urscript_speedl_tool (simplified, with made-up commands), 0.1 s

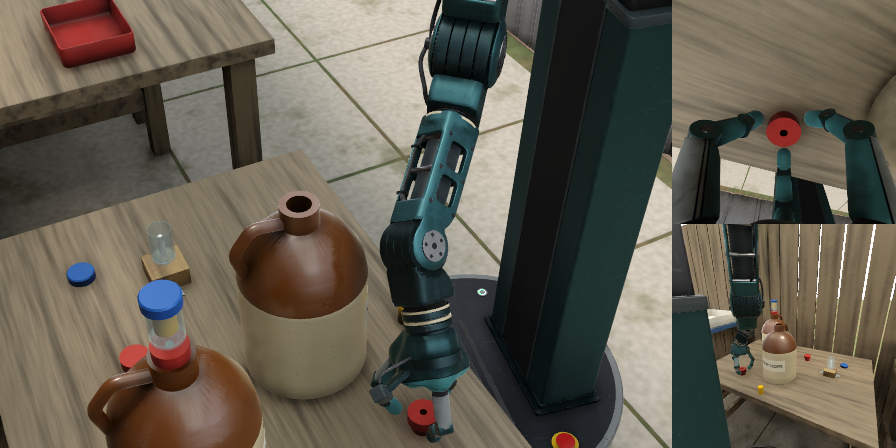R 108 979 724, 0 100 0, -29 0 96, 56, tips 0 -36 152, 31 18 152, -31 18 152. Base. Camera 1016, 0 67 75, 100 1 0

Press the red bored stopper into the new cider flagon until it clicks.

speedl(in_tool([0.000, 0.000, 0.000, 0.00, 0.00, 0.00]), a=5)
rq_move(174)
set_thumb([0.000, 0.024, 0.000])
set_index([-0.020, -0.011, 0.000])
set_middle([0.020, -0.011, 0.000])
set_base([0.000, 0.000, 0.00])
